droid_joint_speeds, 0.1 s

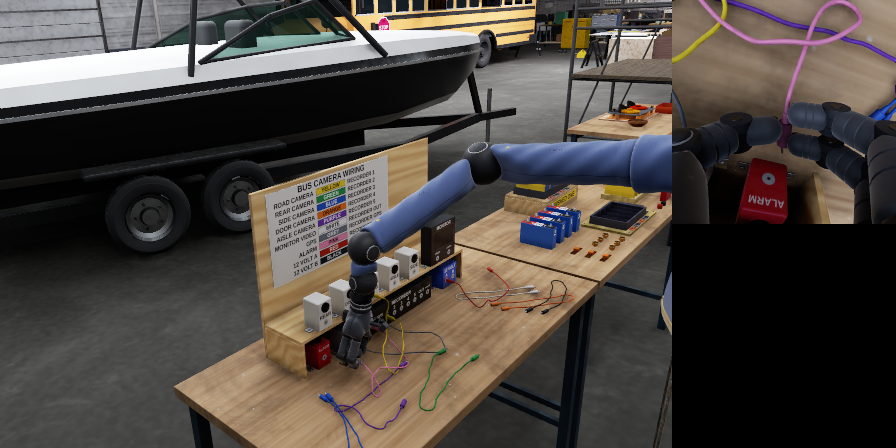R joints 84 30 -110 77 -62 -7 61, 908 -233 62, 13 -2 -99, 24 97 1, 4, tips 0 -13 158, 15 12 159, -15 14 162. Torso joints 909. Base. Camera 553 1134 1012, 26 -90 -35, -97 -26 -5

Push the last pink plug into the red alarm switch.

[-0.11, -0.26, 0.04, -0.68, -0.05, 0.18, 0.29, 1.00, 0.000, 0.000, 0.000, 0.000, 0.000, 0.000, 0.000, 0.000, 0.000, -0.011, 0.000, 0.000, 0.00]
